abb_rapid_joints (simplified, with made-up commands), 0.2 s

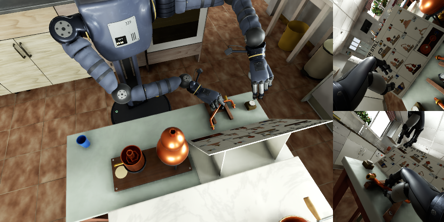R joints 48 -15 -87 68 -23 -53 83, 519 305 26, 48 34 -81, 72 37 58, 4, tips 15 36 123, 24 55 125, 6 55 125, -10 40 59, -21 40 54. L joints 95 76 -95 102 77 -36 -2, 605 380 198, 36 10 -93, -82 50 -26, 30, tips 14 -24 124, 24 -69 125, 6 -69 125, -10 -40 66, -22 -39 60. Torso joints 654. Camera 854 -148 834, -46 21 -86, 45 89 -2
T_ROB_R: MoveAbsJ [48.3,-15.4,-86.6,68.0,-22.7,-53.0,83.2], v10, fine, tool0;
T_ROB_R: g_MoveTo 3.8;
T_ROB_R: Set_thumb [15.4,35.9,123.5];
T_ROB_R: Set_index [24.3,54.7,125.4];
T_ROB_R: Set_middle [6.2,54.8,124.6];
T_ROB_R: Set_ring [-9.5,40.3,59.0];
T_ROB_R: Set_little [-21.1,39.9,53.5];
T_ROB_L: MoveAbsJ [94.5,76.4,-95.0,102.1,76.8,-35.9,-1.8], v10, fine, tool0;
T_ROB_L: g_MoveTo 30.1;
T_ROB_L: Set_thumb [14.5,-24.2,124.4];
T_ROB_L: Set_index [23.7,-69.1,125.1];
T_ROB_L: Set_middle [5.7,-69.4,124.8];
T_ROB_L: Set_ring [-10.2,-39.9,65.8];
T_ROB_L: Set_little [-21.5,-38.6,59.9];
Set_torso [653.8];

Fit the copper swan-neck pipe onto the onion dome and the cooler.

T_ROB_R: MoveAbsJ [49.0,-15.3,-86.6,68.9,-21.7,-53.8,82.7], v40, fine, tool0;
T_ROB_R: g_MoveTo 0.0;
T_ROB_R: Set_thumb [17.0,50.0,118.4];
T_ROB_R: Set_index [22.6,47.9,123.0];
T_ROB_R: Set_middle [5.7,48.9,121.7];
T_ROB_R: Set_ring [-9.6,40.8,57.2];
T_ROB_R: Set_little [-20.9,40.4,52.5];
T_ROB_L: MoveAbsJ [94.5,76.4,-95.0,102.2,76.8,-35.9,-1.8], v10, fine, tool0;
T_ROB_L: g_MoveTo 30.0;
T_ROB_L: Set_thumb [14.6,-24.8,124.4];
T_ROB_L: Set_index [23.7,-69.2,125.6];
T_ROB_L: Set_middle [5.7,-69.3,124.8];
T_ROB_L: Set_ring [-10.2,-39.9,65.7];
T_ROB_L: Set_little [-21.1,-39.1,59.5];
